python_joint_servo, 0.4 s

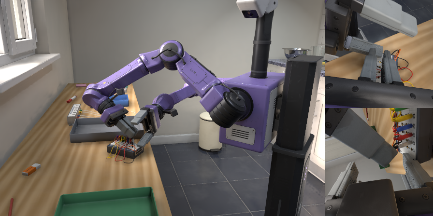R joints 87 -17 86 73 121 18 -130, 335 392 86, -16 95 -28, 0 -29 -96, 90. L joints 129 -8 -37 86 61 -135 20, 371 384 78, -81 -11 -57, -14 99 1, 15. Torso joints 570. Camera -269 1091 459, 56 -78 -29, -81 -58 0
right.servo_j([1.520, -0.288, 1.493, 1.278, 2.103, 0.310, -2.268])
right.gripper.move(0.090)
left.servo_j([2.249, -0.148, -0.645, 1.493, 1.057, -2.359, 0.352])
left.gripper.move(0.015)
torso.move(0.570)

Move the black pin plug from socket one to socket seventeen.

right.servo_j([1.505, -0.305, 1.481, 1.247, 2.105, 0.343, -2.280])
right.gripper.move(0.094)
left.servo_j([2.247, -0.113, -0.675, 1.500, 0.997, -2.322, 0.287])
torso.move(0.569)
